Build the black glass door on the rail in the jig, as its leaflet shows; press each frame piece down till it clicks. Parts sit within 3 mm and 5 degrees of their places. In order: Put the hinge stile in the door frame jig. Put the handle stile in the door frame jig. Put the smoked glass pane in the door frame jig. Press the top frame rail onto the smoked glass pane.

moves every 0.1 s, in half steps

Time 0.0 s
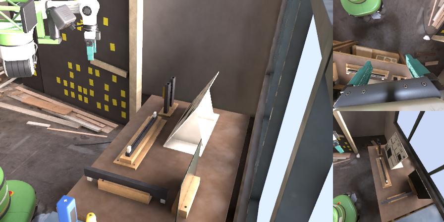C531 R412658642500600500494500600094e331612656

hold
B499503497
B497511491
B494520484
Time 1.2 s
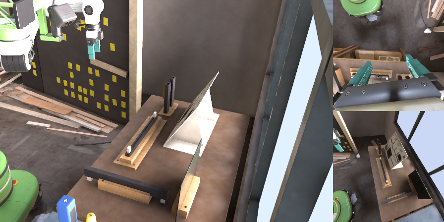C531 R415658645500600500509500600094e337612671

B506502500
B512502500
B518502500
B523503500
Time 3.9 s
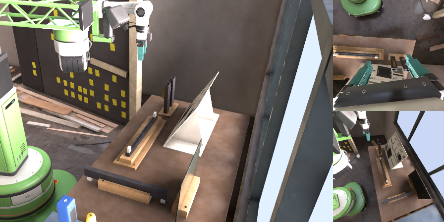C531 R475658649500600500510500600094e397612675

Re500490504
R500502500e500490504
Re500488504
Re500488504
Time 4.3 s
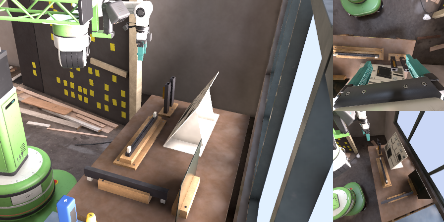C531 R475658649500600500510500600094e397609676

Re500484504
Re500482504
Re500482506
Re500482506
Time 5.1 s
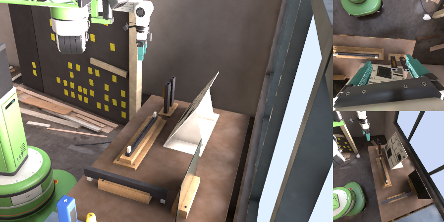C531 R475658649500600500510500600094e398602678

Re500482504
Re500482504
Re501480503
Re501482503
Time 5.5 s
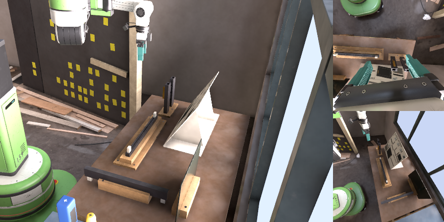C531 R475658649500600500510500600094e398597679

Re501482503
Re501480503
Re499482502
R500498500e502486501
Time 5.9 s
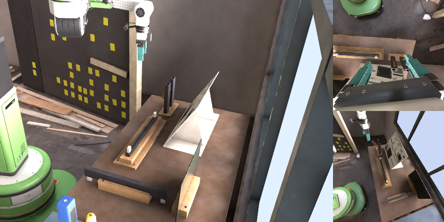C531 R475658649500600500510500600094e398594679

Re502488501
Re502490501
hold
Re500494500
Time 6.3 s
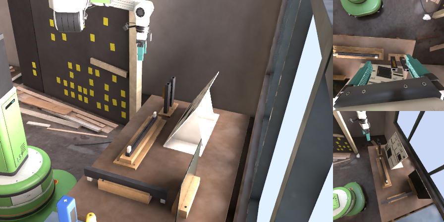C531 R475658649500600500510500600094e398592679

Re500494500
hold
hold
hold
R517508507500502500464
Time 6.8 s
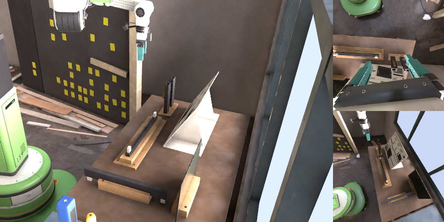C531 R475658649500600500510500600094e398591679

R537520515500506500500
R561534525500510500500
R576544531500514500500
R587550535500516500500
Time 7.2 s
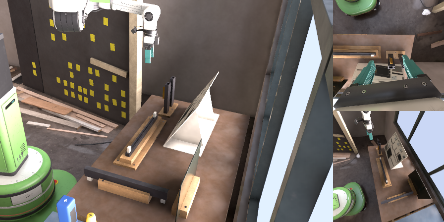C531 R487665654500600500517500599073e409596679

R593552537501516498500e574554487
R593552537501516498500e577556481
R591554537501514498500e578542477
R584560534503514499500e580534474
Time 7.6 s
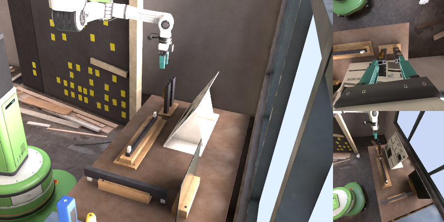C531 R507676663500600499528501596058e426607676

R571562528503512499500e567532473
R544556520501508498500e541530480
R518546509
R505526504
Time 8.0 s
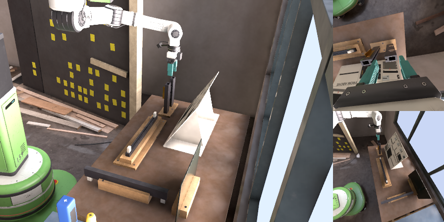C531 R516689667500600499534501594058e436613671

hold
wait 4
R500498500
hold
hold
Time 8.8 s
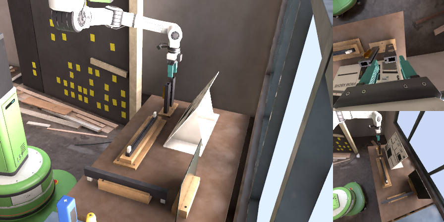C531 R517690667500600500534500594058e436614671

R505510504
R508526507
R506548507
R501564503
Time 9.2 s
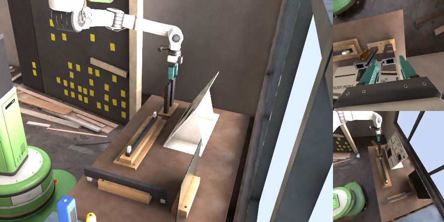C531 R518695668500600500534500594058e438617669

R500570500
R500568500e510530485
R500556500
R500538500
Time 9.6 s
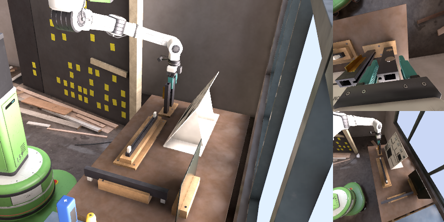C531 R518709668500600500534500594058e440624666

R500520500
hold
hold
R499498497500500500470
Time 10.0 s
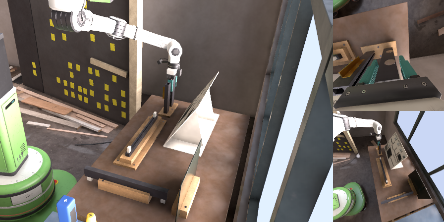C531 R518712668500600500534500594058e440626665

hold
hold
hold
hold
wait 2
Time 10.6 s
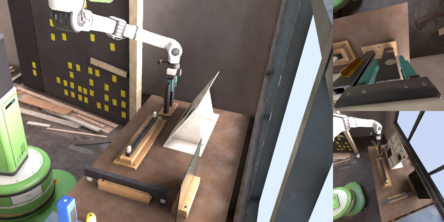C531 R518712668500600500534500594056e440626665

hold
hold
hold
R500496500
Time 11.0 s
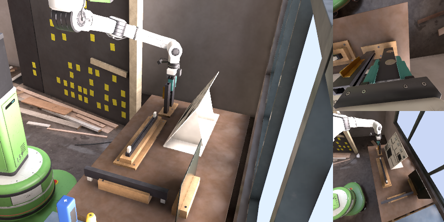C531 R518712668500600500534500594044e440626665

R500478500
R497456501
R483436500
R460430497
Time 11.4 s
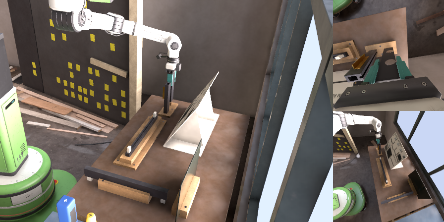C531 R516702668500600500534500594043e437622668

R431442490e429466536
R408464478e415472535
R410476451
R427480423
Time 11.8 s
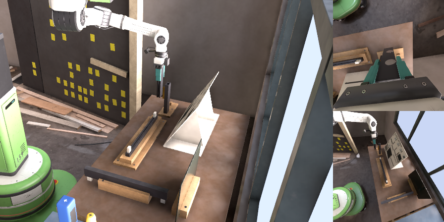C531 R498694660501600500534500594043e420616675

R446484403
R463486394e497498501
R481490387e526500495
R494494386
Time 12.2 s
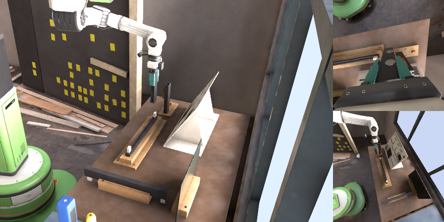C531 R492692638500600500534500594043e419616675

R508496389
R514498400
R513508425
R507516455
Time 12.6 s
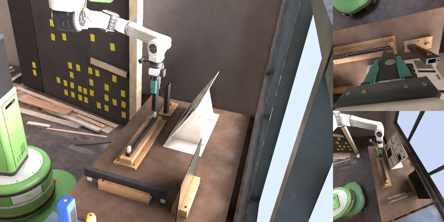C531 R494693619500600500534500594043e430620671

R504512480
hold
hold
hold
R498502499
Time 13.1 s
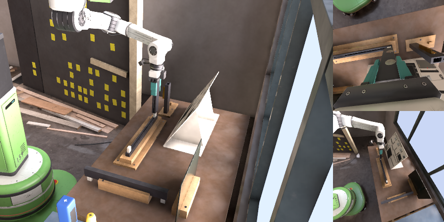C531 R495694618500600500534500594043e432621670

R498506499
R499508497
R500508500
R500510500
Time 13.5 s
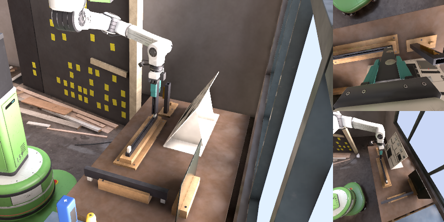C531 R495696617500600500534500594043e432622670

R500510500e504496500
R500508500e504496500
R500508500
R500510500
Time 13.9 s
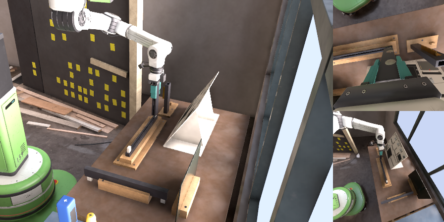C531 R495698618500600500534500594043e432622670

R500510500
R500508500
R498508499
R500508500
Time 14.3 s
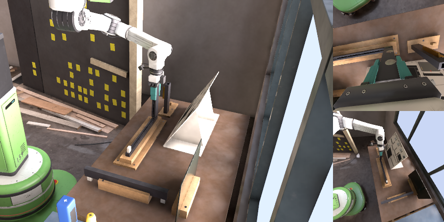C531 R494700618500600500534500594043e432624669

R500510500
R500510500
R500510500
R500508500
R500514500
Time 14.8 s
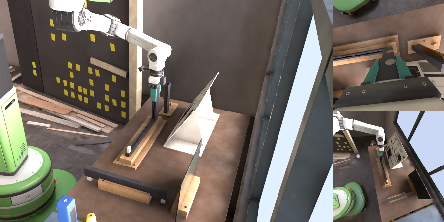C531 R495702618500600500534500594043e432625669

R498518499
R498522499
R500522500
hold
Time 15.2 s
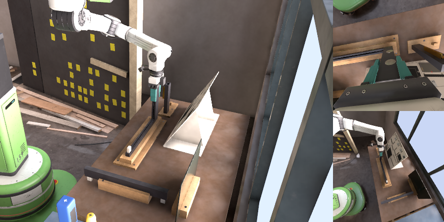C531 R495702618500600500534500594044e432625669

R498522499
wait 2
R498508499
R498498499501500503512
R498496499
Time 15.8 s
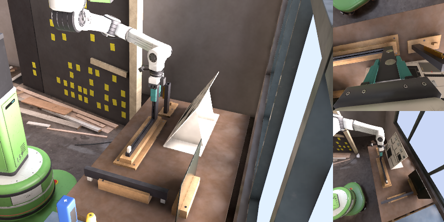C531 R495702617500600500534500594043e432625669

hold
R497496501500500500500
hold
hold
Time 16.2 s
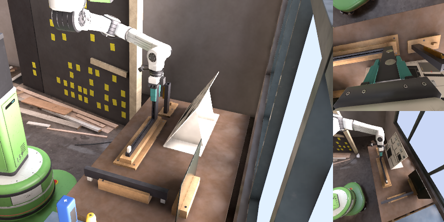C531 R495702618501600500534500594043e432625669

hold
hold
hold
hold
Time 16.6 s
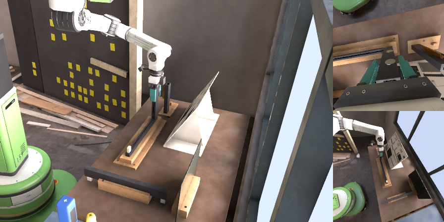C531 R495702618500600500534500594055e432625669

R500498500
R500480500
R500456500
R500428500
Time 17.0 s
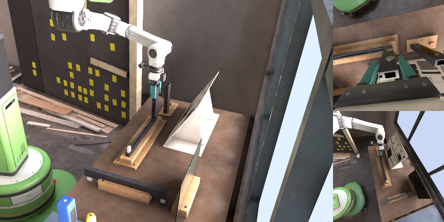C531 R495695618500600500534500594055e432623670

R501408503500500500503e505446515
R507402514
R515412532
R532450560
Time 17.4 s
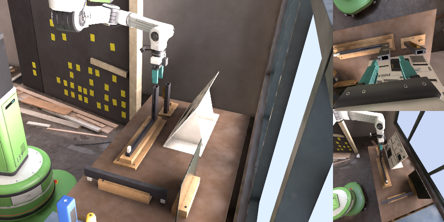C531 R497676623501600500534500594058e432612673

R546488585
R554510597e499490502
R553518594
R541540579
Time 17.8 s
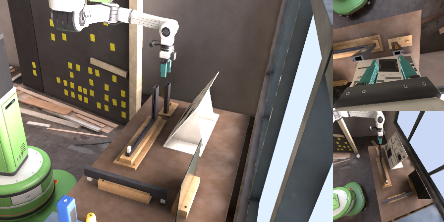C531 R508678642500600499534501594058e432609673

R531562558
R517564533
R506550511
R500528500
